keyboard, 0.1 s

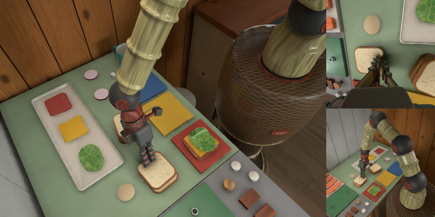R -54 724 325, 17 97 -20, -64 26 73, 1. Base. Camera 759, 0 80 59, 100 0 0

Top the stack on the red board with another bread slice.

> d2 r5 s2 x1
